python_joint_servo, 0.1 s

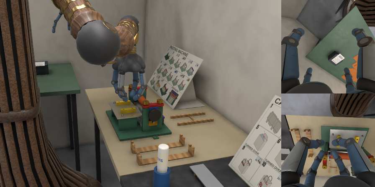R joints 83 68 -121 146 52 -95 21, 352 -279 181, -1 -4 -100, 68 73 -4, 41, tips 0 -30 179, 30 0 179, 0 31 179, -30 0 179. L joints 14 93 101 130 -86 -80 -54, 204 660 319, 0 0 -100, 0 -100 0, 195, tips 0 110 179, 110 0 179, 0 -110 179, -110 0 179. Torso joints 484. Base. Camera 51 -1338 605, 30 89 -35, 95 -31 2
right.servo_j([1.444, 1.183, -2.115, 2.541, 0.904, -1.654, 0.370])
right.gripper.move(0.041)
right.move_thumb(0.000, -0.030, 0.179)
right.move_index(0.030, 0.000, 0.179)
right.move_middle(0.000, 0.031, 0.179)
right.move_ring(-0.030, 0.000, 0.179)
left.servo_j([0.244, 1.626, 1.756, 2.267, -1.494, -1.395, -0.942])
left.gripper.move(0.195)
left.move_thumb(0.000, 0.110, 0.179)
left.move_index(0.110, 0.000, 0.179)
left.move_middle(0.000, -0.110, 0.179)
left.move_ring(-0.110, 0.000, 0.179)
torso.move(0.484)
base.move(0.000, 0.000, 0.000)

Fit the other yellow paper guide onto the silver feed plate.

right.servo_j([1.550, 1.266, -2.050, 2.549, 0.996, -1.596, 0.260])
right.gripper.move(0.042)
right.move_thumb(0.000, -0.031, 0.179)
